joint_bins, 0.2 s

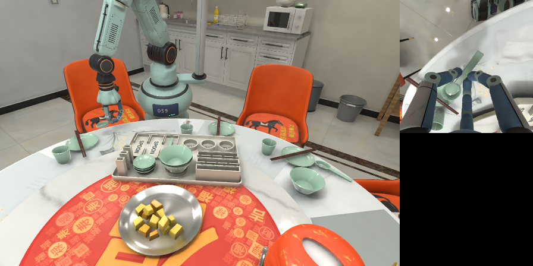R joints 38 18 128 14 26 -99, 266 -234 66, 0 -1 -100, 66 75 -1, 9, tips 0 -18 147, 5 8 146, -8 7 144. Torso joints 205. Base. Camera 1200 28 569, -83 12 -54, 13 99 2

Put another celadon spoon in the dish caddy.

106 122 117 117 141 136 0 128 128 128 128 128 128 128 128 128 128 128 128 128
